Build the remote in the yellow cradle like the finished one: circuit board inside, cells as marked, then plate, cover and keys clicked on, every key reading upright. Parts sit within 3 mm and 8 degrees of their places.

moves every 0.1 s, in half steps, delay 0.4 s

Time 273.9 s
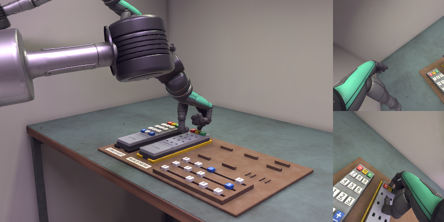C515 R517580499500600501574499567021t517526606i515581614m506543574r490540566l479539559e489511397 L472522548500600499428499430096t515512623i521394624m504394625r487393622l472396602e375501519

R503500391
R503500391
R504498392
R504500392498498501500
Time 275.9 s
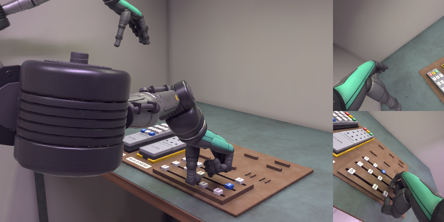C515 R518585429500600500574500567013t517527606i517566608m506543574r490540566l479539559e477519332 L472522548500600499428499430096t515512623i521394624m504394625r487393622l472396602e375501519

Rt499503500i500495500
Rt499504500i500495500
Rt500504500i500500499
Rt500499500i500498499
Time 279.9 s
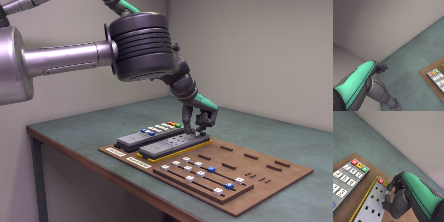C515 R520581497500600500574500567003t518533607i519558608m506544565r490542558l479541552e488511398 L472522548500600499428499430096t515512623i521394624m504394625r487393622l472396602e375501519

R500506500t500501499i500499499
Rt500499500i500501500
Rt500498500i500502500
R499496498t500497500i500502500
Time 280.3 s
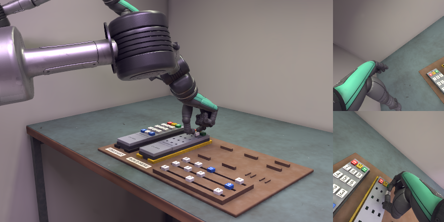C515 R520581497500600500574500567003t518533607i519558608m506544565r490542558l479541552e488511398 L472522548500600499428499430096t515512623i521394624m504394625r487393622l472396602e375501519

R496494495t500496500i499506500m500499503r500500502l500499502
R493494485t500499500i499505500m500500506r500497503
R490500477m500499507r500499506l500498505
R491512482m500500506
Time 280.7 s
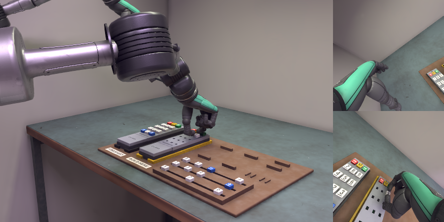C515 R520582497500600500574500567005t518531607i519559608m506544565r490542558l479541552e489511398 L472522548500600499428499430096t515512623i521394624m504394625r487393622l472396602e375501519

R495524491m500500504r500500504l500500503
R499534498r500500502l501500502
R499542498r500500502
R498542497
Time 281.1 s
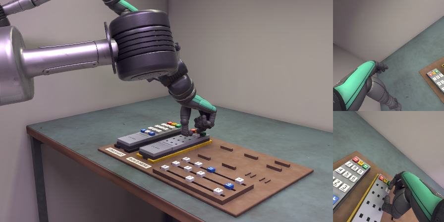C515 R518582494500600501574499567008t518530607i518564608m506543572r490540563l478539556e489511395 L472522548500600499428499430096t515512623i521394624m504394625r487393622l472396602e375501519

Ri499503505l500500501
Ri499504507
Ri498504508
R496532495t500497500i498509509
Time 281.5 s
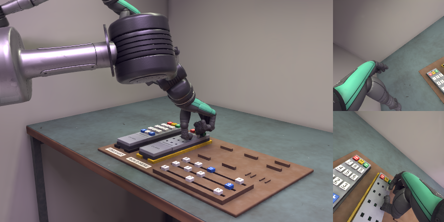C515 R519583494502600503574497567007t518530607i519561603m506543574r490540565l479539558e490512395 L471522548500600499428499430096t515512623i521394624m504394625r487393622l472396602e375501519

R496512495i497510509
R495492491i497512509
R495486478i497512508e502480480
R495486458
R487492426i499506502
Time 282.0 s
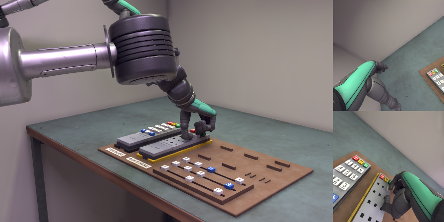C515 R518583494502600503574497567008t518529607i518562604m506543574r490540566l478539559e490512395 L471522548500600499428499430096t515512623i521394624m504394625r487393622l472396602e375501519

R480496404498502501500i500499498
R478498395i501494495
R479502399i502493495e499496402
R482510420
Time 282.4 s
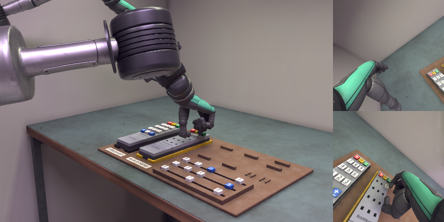C515 R517580488500600501574499567016t518528607i516574613m506544574r490540566l478539559e491509386 L472522548500600499428499430096t515512623i521394624m504394625r487393622l472396602e375501519

R487516444
R493514472
hold
hold
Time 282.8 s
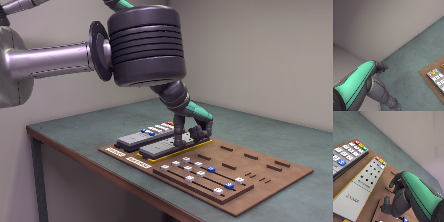C515 R512580467500600501575499566014t518527607i517568608m506544574r490540566l478539559e491509367 L472522548500600499428499430096t515512623i521394624m504394625r487393622l472396602e375501519

R500498500
hold
hold
R500510503500498500500t500502500i500495500
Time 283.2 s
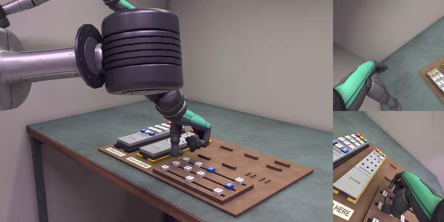C515 R511583462500600500575500566013t518527607i518567608m506544574r490540566l478539559e491510364 L472522548500600499428499430096t515512623i521394624m504394625r487393622l472396602e375501519

R498518504500494500500
R498522504i501495500
R498516501t500502500i501495500
R500508500t500503500i501495500
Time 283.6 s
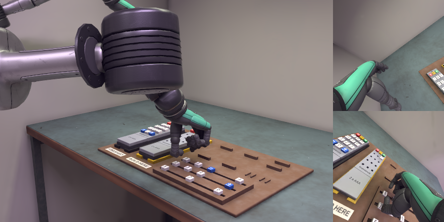C515 R511583462500600500575500566013t518527607i518567608m506544574r490540566l478539559e491510364 L472522548500600499428499430096t515512623i521394624m504394625r487393622l472396602e375501519

Rt500503500i500495500
Rt500503500i500495500
Rt500503500i500495500
Ri500500499
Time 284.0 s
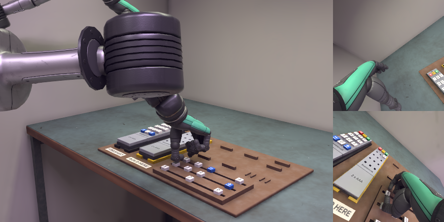C515 R511586463500600500573500568007t518530607i518561608m506544574r490540566l478539559e491511365 L472522548500600499428499430096t515512623i521394624m504394625r487393622l472396602e375501519

Rt500501499i501497498
R499500498t500503497i501495496m500500497r500500497l500500498
R499488498i501495498l501500497
R498474501t501504498i501494498m500500497r500500497
